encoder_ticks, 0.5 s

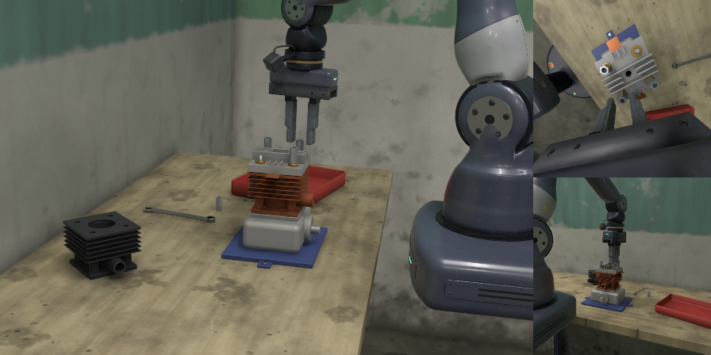R joints 24 19 106 0 55 79, 380 -138 958, 1 0 -100, 98 -22 1, 26. Torso joints 490. Base. Camera 203 1101 1238, 18 -94 -27, -98 -20 3
2316,2263,3257,2052,2669,2943,26,490,0,0,2048

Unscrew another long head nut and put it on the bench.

2316,2269,3260,2049,2660,3427,26,490,0,0,2048
